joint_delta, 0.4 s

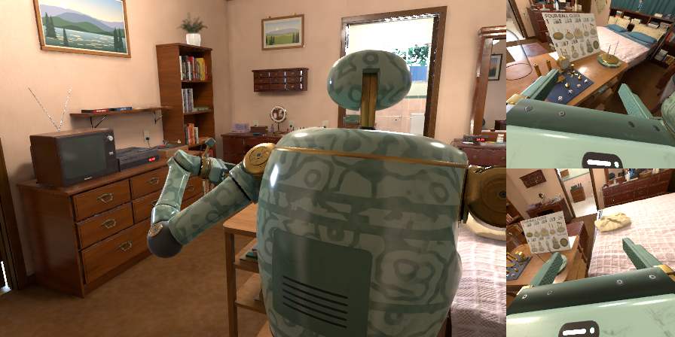R joints -12 49 66 136 -110 73 -23, 419 -421 335, 93 30 -23, 30 -95 -3, 110. L joints -36 32 83 123 -77 94 -88, 277 454 258, 77 -59 -26, -63 -77 -11, 110. Torso joints 243. Base. Camera -610 -218 537, 79 57 -23, 58 -82 -2

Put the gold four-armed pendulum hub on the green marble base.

R502519463485483488513500 L489519483498496478517500 T542
